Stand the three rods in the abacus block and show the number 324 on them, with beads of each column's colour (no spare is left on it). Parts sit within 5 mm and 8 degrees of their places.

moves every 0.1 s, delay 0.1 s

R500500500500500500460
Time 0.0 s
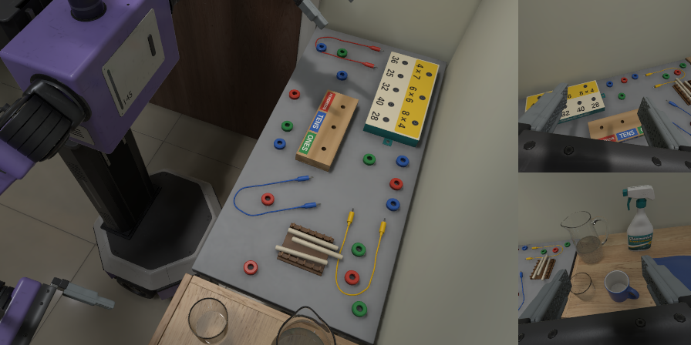C558 R442669282586546479475502403094e346696338 L548662459568548445430518430094e471672554

R505505505501500502460
R513513512502500505460
R523522523503500510473
R532530531504500514500
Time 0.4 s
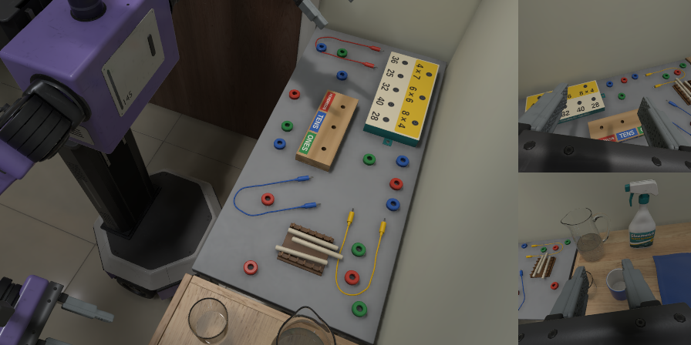C558 R445671285585549479475503403032e346696337 L548662459568548445430518430094e471672554

R537535537504501516500
R539538539505501517500
R538539540505501517500
R538539540505500517500
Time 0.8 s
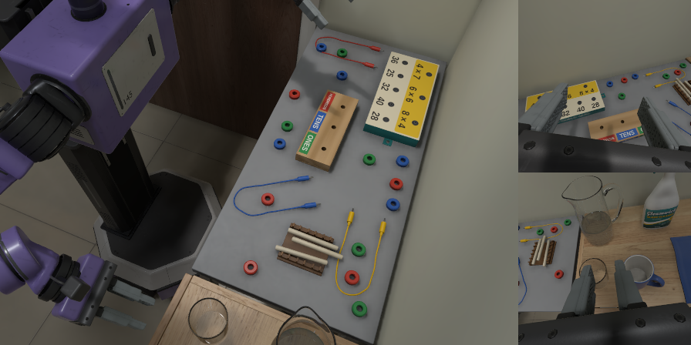C558 R457683297574565482473503404029e347689331 L548662459568548445431518430094e471672554

R538538540505500517500
R538538540504500517500
R538538540505501517500
R538537540505501517500
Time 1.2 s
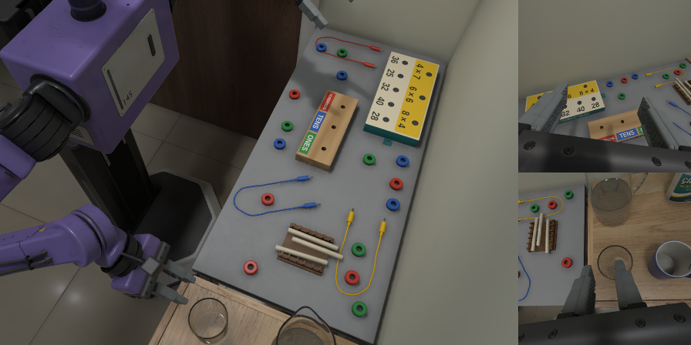C558 R471696311559580485472503404029e356677317 L548662459568548445431518430094e471672554

R538537539505501517500
R538537540504501517500
R538537540504501517500
R538536540505501517500
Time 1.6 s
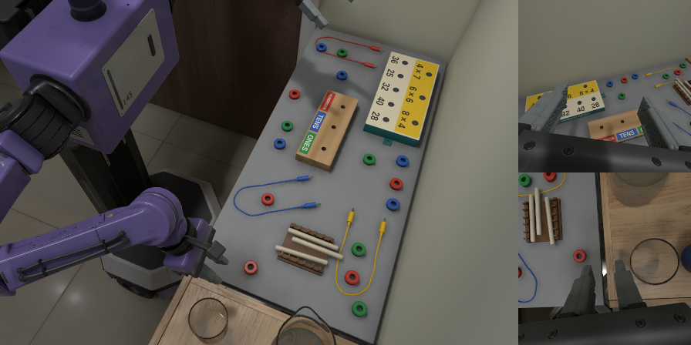C558 R484710324541591489470502405029e379659303 L548662459568548445431518430094e471672554

R538535539505501517500e591469503
R538535540505500517500
R538534540505500516500
R537533540505501516500
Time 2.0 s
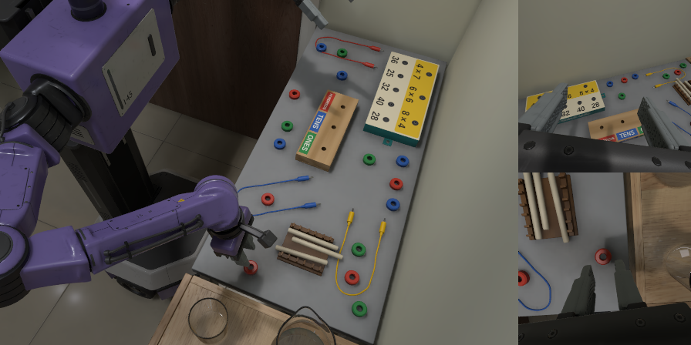C558 R497722338520598494469500405029e410646303 L548662459568548445431518430094e471672554

R532528534505501513500
R525521527504500510500
R516512517503500506500
R509505509
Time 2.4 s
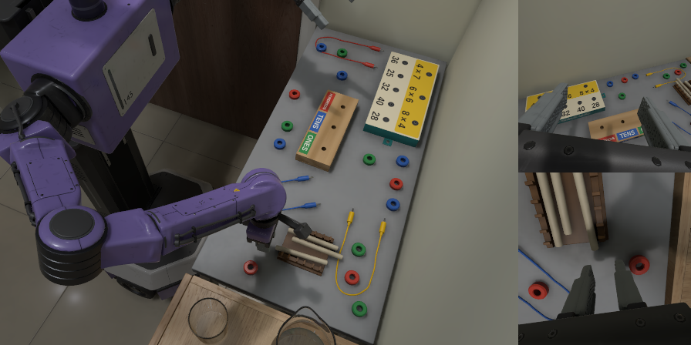C558 R507732349504600498468499405029e434647311 L548662459568548445431518430094e471672554

R504501503
hold
hold
R503510499
R505519498
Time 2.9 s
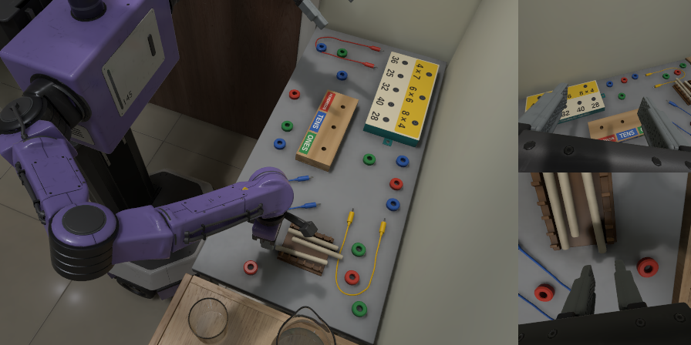C558 R508733350503600499468500405029e438648313 L548662459568548445430518430094e471672554

R506525498
R505522498
R504516499
R503509499
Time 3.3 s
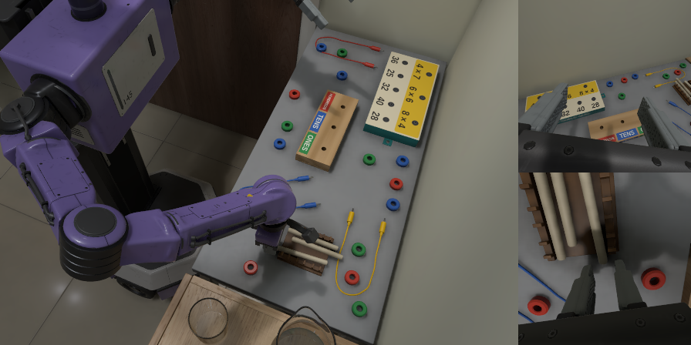C558 R510740350503600499468500405029e440652314 L548662459568548445430518430094e471672554

R503504499
hold
hold
hold
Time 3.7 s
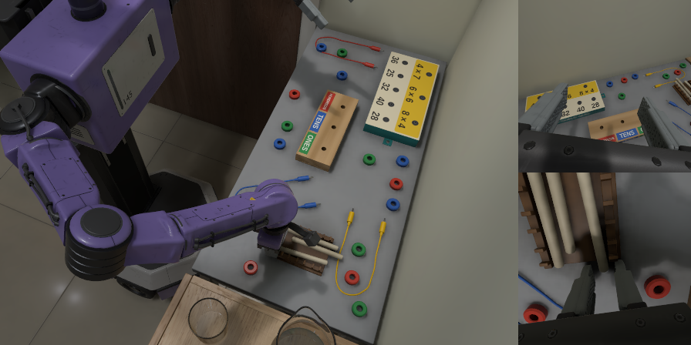C558 R511742349503600499468500405029e441653315 L548662459568548445430518430094e471672554

R500500500500500500472
hold
hold
hold
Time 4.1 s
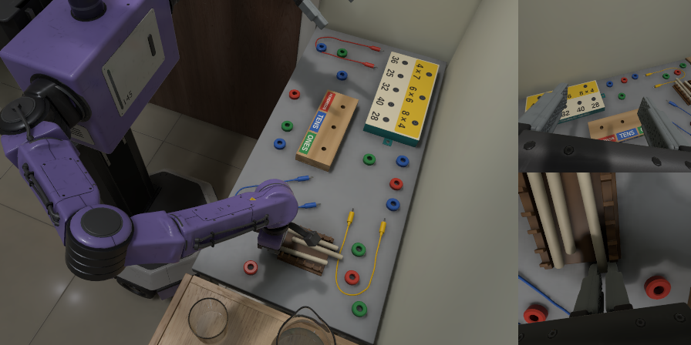C558 R511742349503600499468500405011e441653315 L548662459568548445430518430094e471672554

R497500501
R493499502
R483498506
R471498511
R458498516
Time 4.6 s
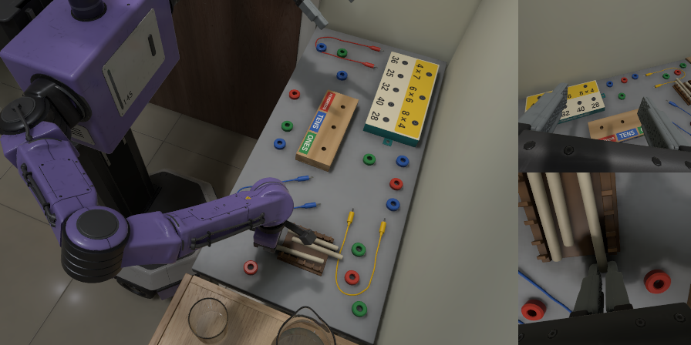C558 R508742351504600499468500405011e440653314 L548662459568548445430518430094e471672554

R449500520
R447500520
R451501519
R461502515
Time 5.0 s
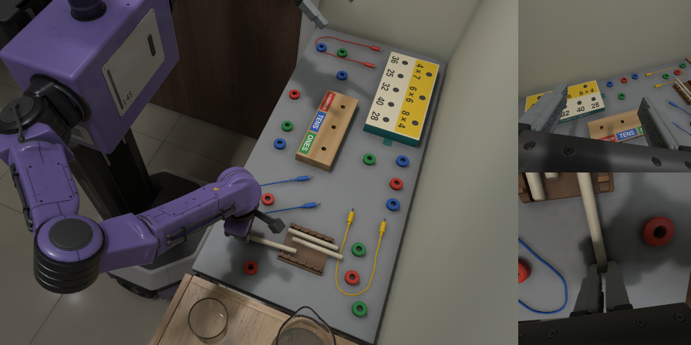C558 R491742357504600499468500405011e432651310 L548662459568548445430518430094e471672554

R475504510
R487506505
hold
R499502500500500500518
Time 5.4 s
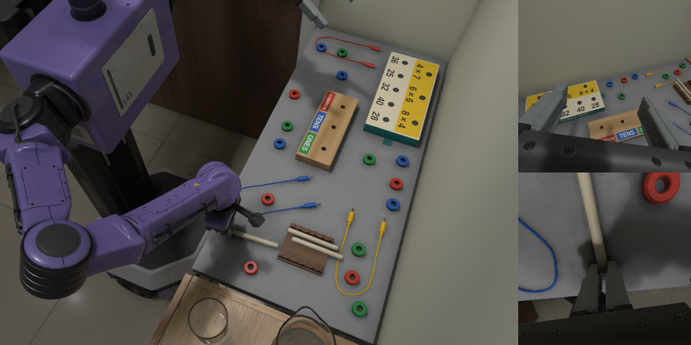C558 R483743360503600499468500405011e428651308 L548662459568548445430518430094e471672554

hold
R500500500
hold
R503499499499500498500
R509497497498500493500
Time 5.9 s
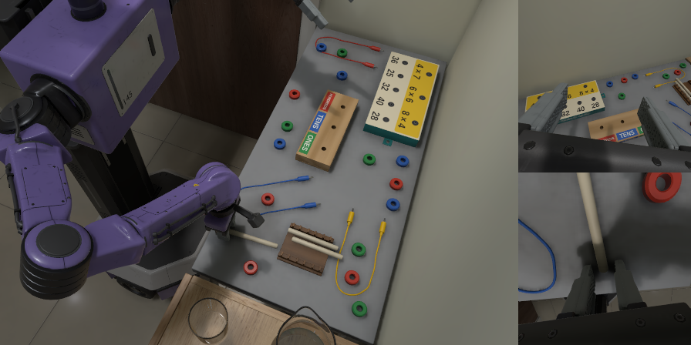C558 R483743360504600499468500405029e428651307 L548662459568548445430518430094e471672554

R516495495496499487500
R522494493494499482500
R525495492493500479500
R526496491493500478500
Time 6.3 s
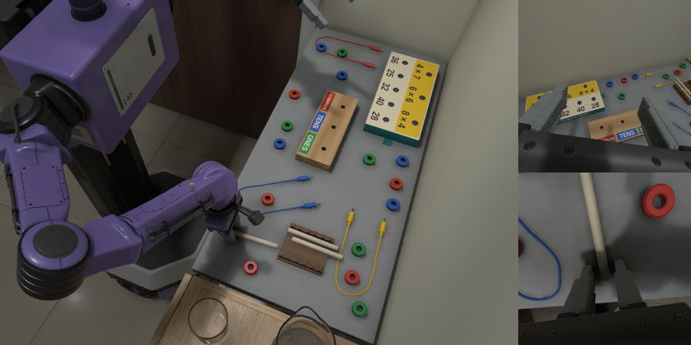C558 R487742359516599495469500405029e427651307 L548662459568548445430518430094e471672554

R526497491493500478500
R526497491492500478500
R524498492493500479500
R520499494494500482500
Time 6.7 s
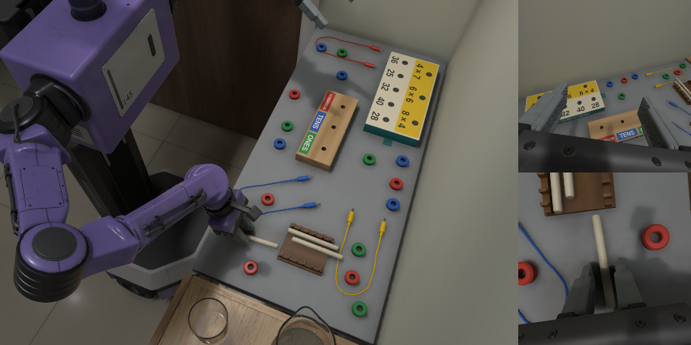C558 R496741356540591487468500405029e426652307 L548662459568548445430518430094e471672554

R514500496496500487500
R508500498497500492500
R504500499
hold
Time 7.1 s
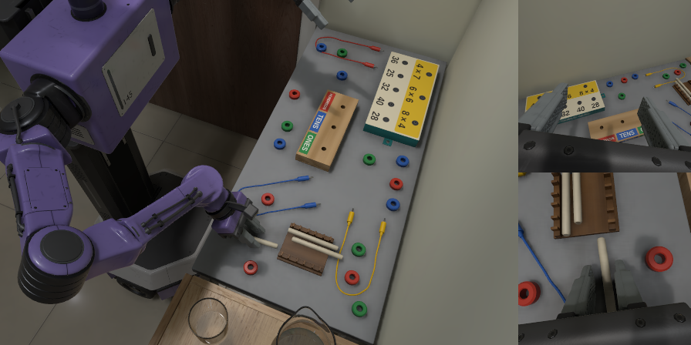C558 R502741354555581482468500405029e427654307 L548662459568548445430518430094e471672554

R500500499500500499500
hold
hold
R500500500
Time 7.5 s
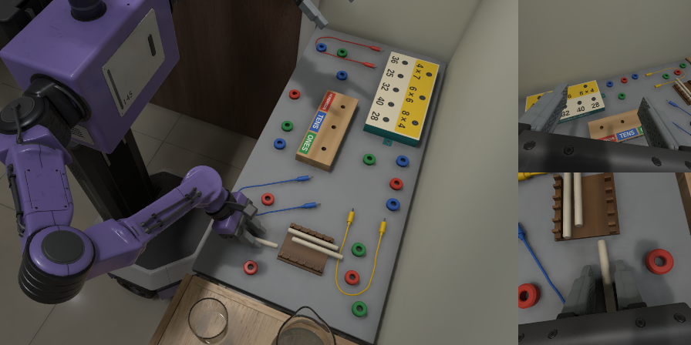C558 R502741354557580481468500405029e427654307 L548662459568548445430518430094e471672554

R500501500
R500502500
hold
R500502500
R500501500500500500472
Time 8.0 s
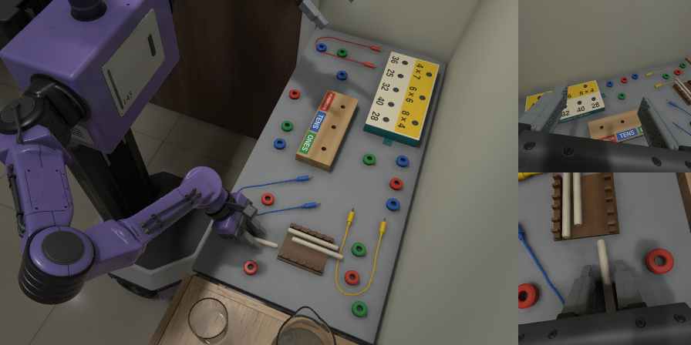C558 R502741354557580481468500405029e427655307 L548662459568548445430518430094e471672554

hold
hold
hold
Re494511497
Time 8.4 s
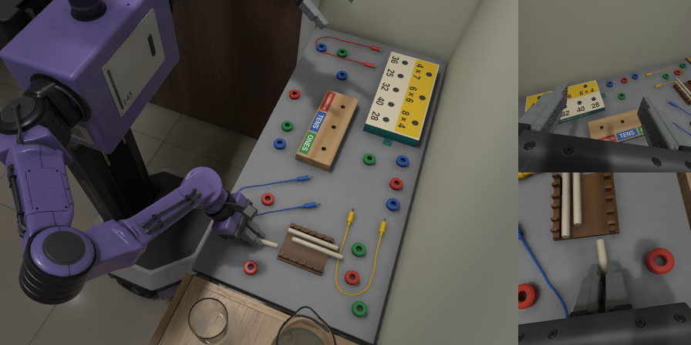C558 R502742354557580481468500405011e427655307 L548662459568548445430518430094e471672554

Re490521494
Re484530494
Re483532495
Re481535496
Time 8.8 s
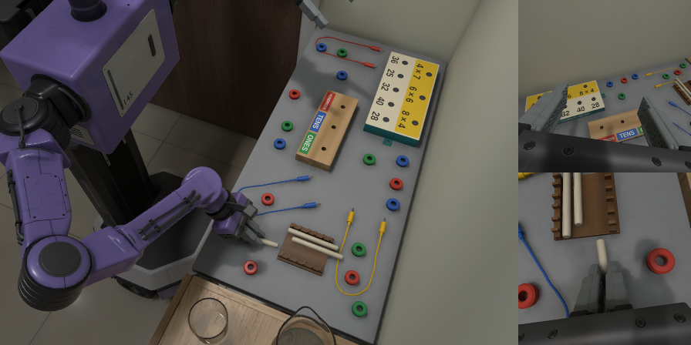C558 R502741354556580481468500405011e424660305 L548662459568548445430518430094e471672554

Re481535498
Re483533500
R500500500e485531502
Re485530503
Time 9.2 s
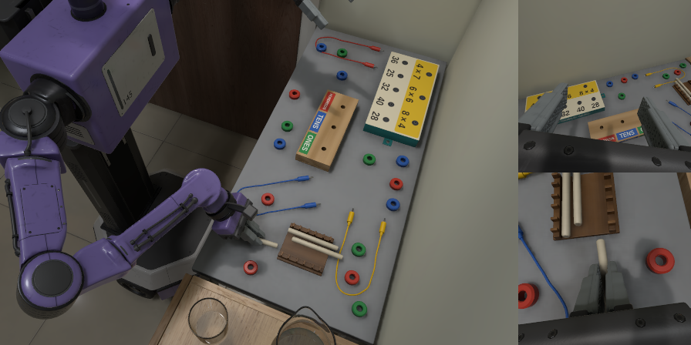C558 R502741354556580481468500405011e418672304 L548662459568548445430518430094e471672554

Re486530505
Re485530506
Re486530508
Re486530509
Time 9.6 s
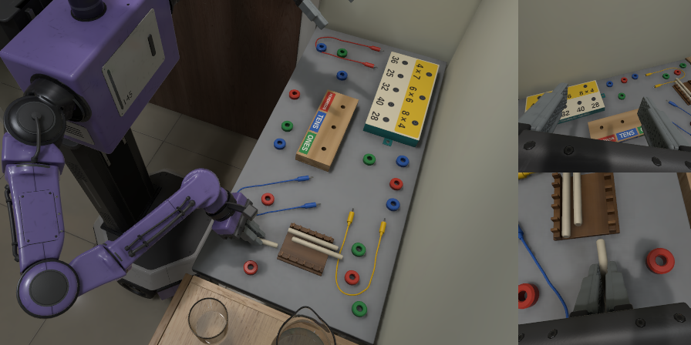C558 R502741354556580481468500405011e413682306 L548662459568548445430518430094e471672554

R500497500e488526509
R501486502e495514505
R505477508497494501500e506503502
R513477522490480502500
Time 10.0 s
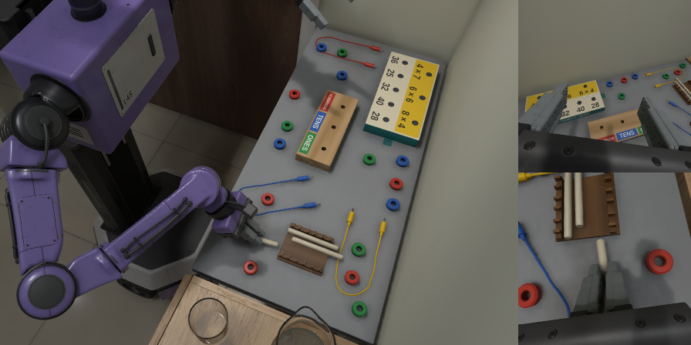C558 R503739354557580481469500405011e409691308 L548662459568548445430518430094e471672554

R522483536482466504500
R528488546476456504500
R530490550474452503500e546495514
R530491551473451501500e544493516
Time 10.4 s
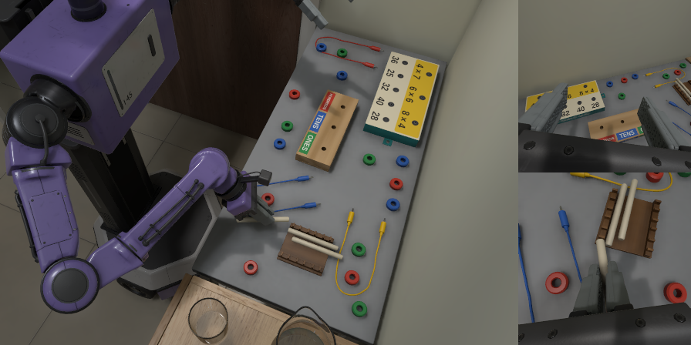C558 R510733366559579487508479403011e419690310 L548662459568548445431518430094e471672554

R530491551472450500500e543490517
R530491552471450499500e544486519
R530491552471451498500e543484521
R530491552471452496500e541482523
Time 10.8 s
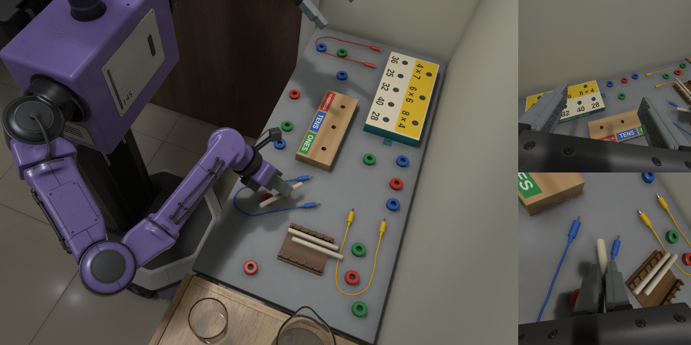C558 R520730384564577497558450435011e435687316 L548662459568548445431518430094e471672554

R530490551470452495500e539480525
R530490551469452493500e537479527
R530490551469453492500e536478531
R530491552469453490500e533477532
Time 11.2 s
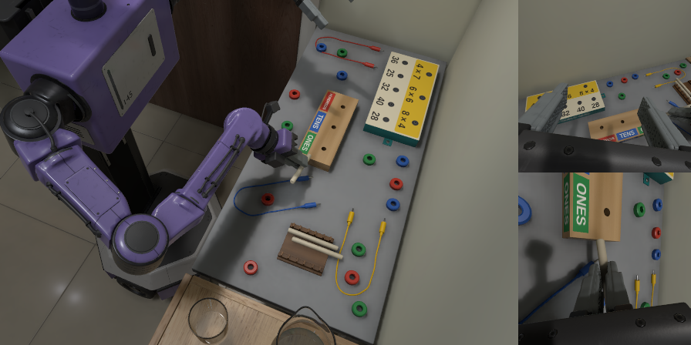C558 R531727401567574507574433497011e449680325 L548662459568548445431518430094e471672554

R531490552469454489500e532476536
R530490552468454488500e529475537
R530490551468455487500e526477539
R530490551467456485500e524477543
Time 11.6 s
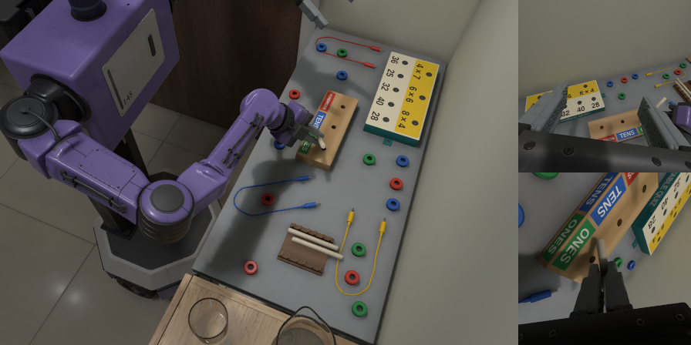C558 R542724419570570517550436559011e460672337 L548662459568548445431518430094e471672554

R530490551467457483500e521478545
R530490551467457482500e518480547
R529490551467458481500e515485549
R529491550467460480500e510490548
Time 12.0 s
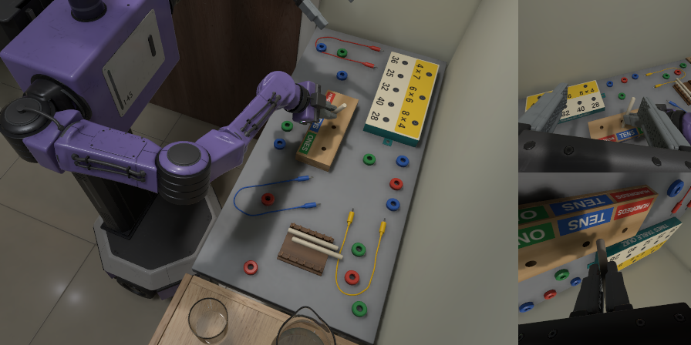C558 R552721437572565527499463593011e468664352 L548662459568548445431518430094e471672554

R526494545471465481500
R519503533480476486500
R511509519489487492500
R505510508
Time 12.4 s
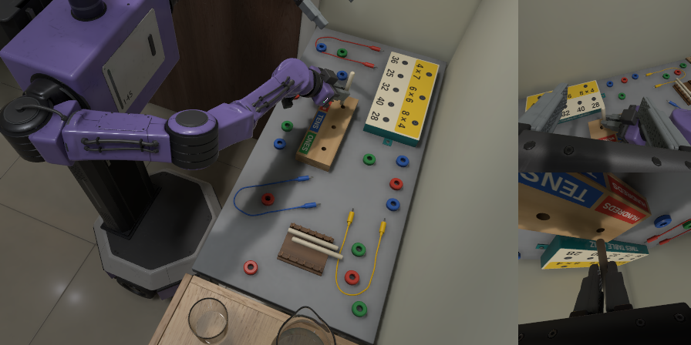C558 R560720452572560534459497591011e471661369 L548662460568548445431518430094e471672554

R502506503499498499500
hold
R500501500
hold
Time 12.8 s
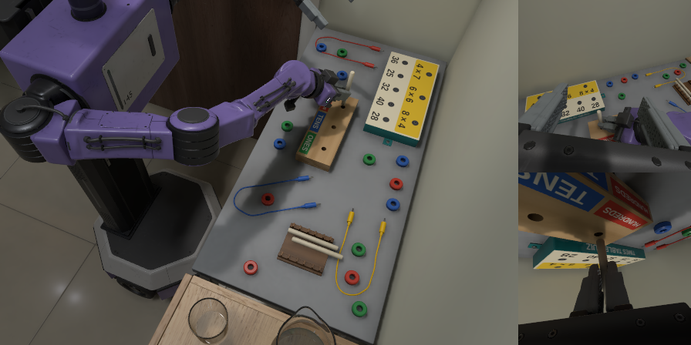C558 R561722453572559535456500590011e471663372 L548662459568548445430518430094e471672554

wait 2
R500502499501500499500
R500506500501500498500
R500510500501500498500
R500512500
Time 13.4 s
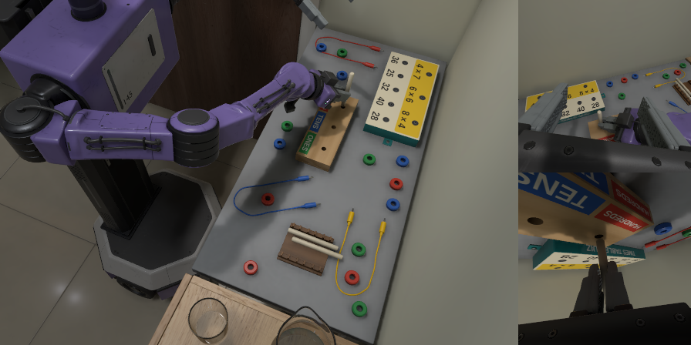C558 R561723453573558536456500590011e471664372 L548662459568548445430518430094e471672554

R500515500
R500517500
R500514500
R499510500
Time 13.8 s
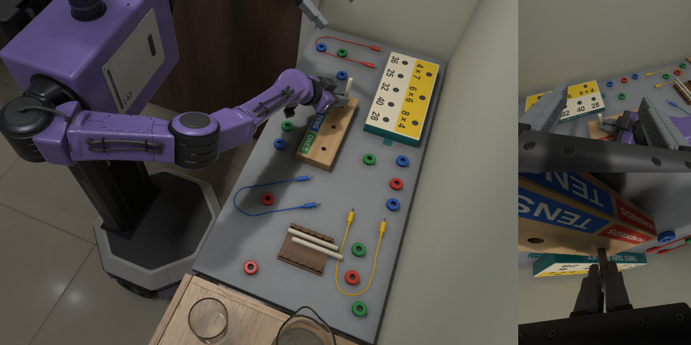C558 R561729453573558536456500590011e471667372 L548662459568548445430518430094e471672554

hold
hold
R500501500
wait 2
R500501500500500500518
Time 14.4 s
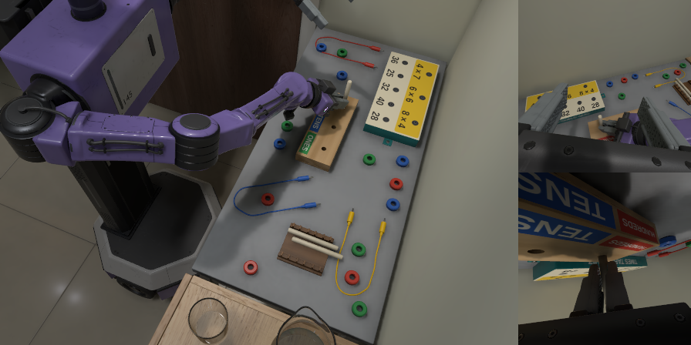C558 R561730453574558536456500590011e471669373 L548662459568548445430518430094e471672554

hold
hold
hold
R498498499
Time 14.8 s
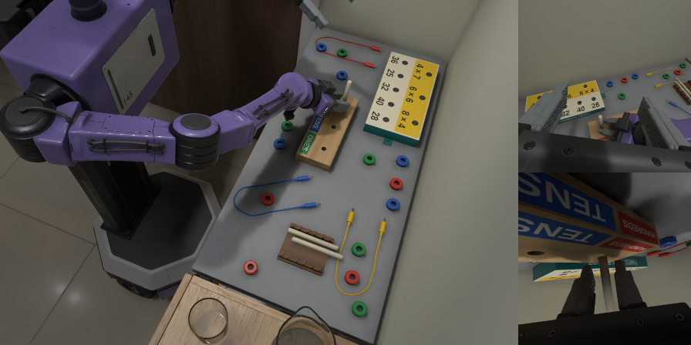C558 R561731453574558536456500590029e471669373 L548662459568548445430518430094e471672554

R490492494
R481486487501501501500e499490471
R477484474508508505500
R479486462516518510500
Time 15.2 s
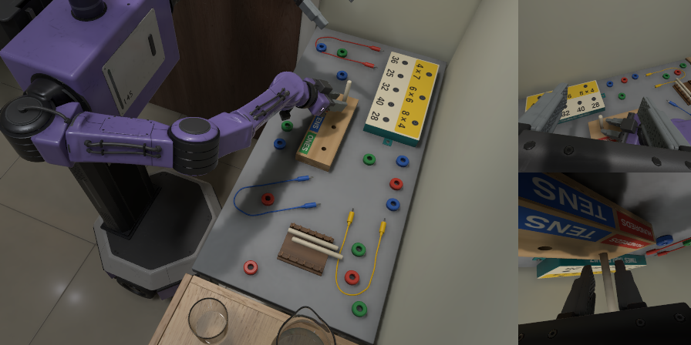C558 R557728450573558536457499590029e471667369 L548662460568548445430518430094e471672554

R487492452524528516500
R494498447530535519500
R499503446533539520500
R500504445534541519500e483524464
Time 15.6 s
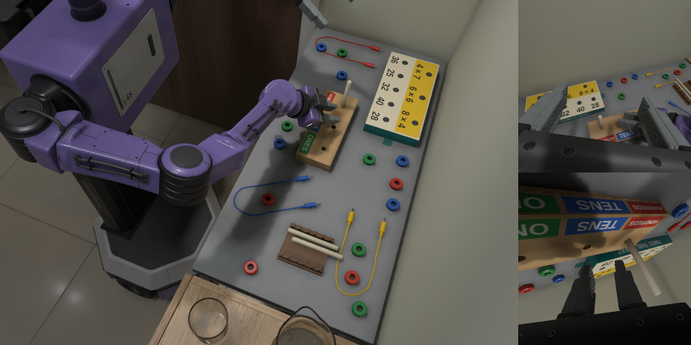C558 R553725434573562529491468594029e468667354 L548662459568548445430518430094e471672554

R500504445534542518500
R500504444534543516500
R501504444533544514500
R501504445533545513500
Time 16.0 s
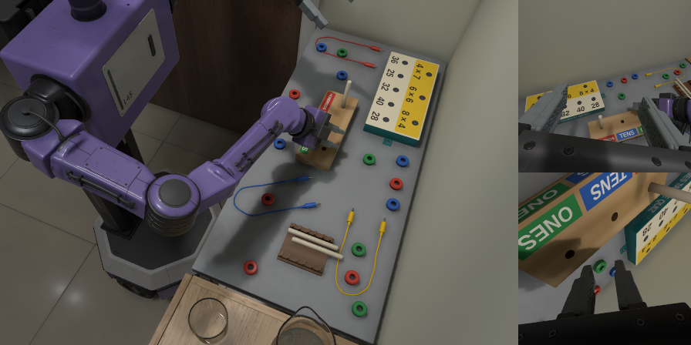C558 R553727415571568519543437565029e462675342 L548662459568548445430518430094e471672554

R501504445532545512500e481521480
R500503445532546510500
R500503445531546508500
R500503445531547507500
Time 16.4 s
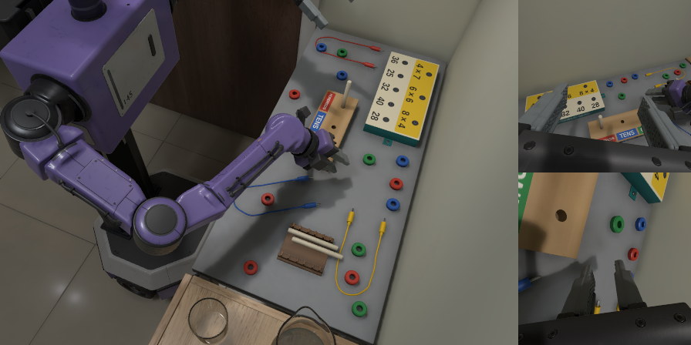C558 R553728396568572508572431505029e456682335 L548662459568548445430518430094e471672554

R500503445530547505500
R500503445530548504500e484517491
R500504445529549502500
R500504446529549501500
